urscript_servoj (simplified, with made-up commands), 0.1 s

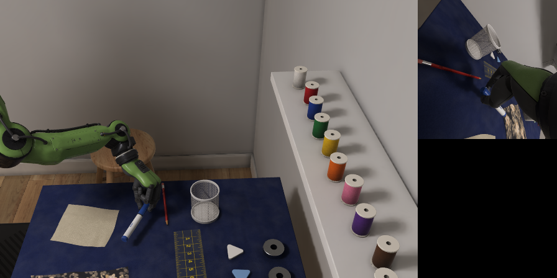R joints -11 46 84 -81 70, 297 -588 49, -35 -18 -92, 31 -95 7, 5, tips 15 31 124, 16 58 125, 7 44 68, -10 41 60. Torso joints 757. Camera -244 -1318 980, 59 53 -61, 67 -74 0
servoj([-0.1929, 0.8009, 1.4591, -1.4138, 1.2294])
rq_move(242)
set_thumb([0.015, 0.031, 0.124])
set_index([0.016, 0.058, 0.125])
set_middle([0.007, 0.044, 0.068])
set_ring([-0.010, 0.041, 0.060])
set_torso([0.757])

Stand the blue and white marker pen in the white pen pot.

servoj([-0.2936, 0.9096, 1.5972, -1.3916, 1.3533])
rq_move(255)
set_thumb([0.016, 0.046, 0.118])
set_index([0.018, 0.044, 0.119])
set_middle([0.007, 0.044, 0.065])
set_ring([-0.010, 0.042, 0.057])
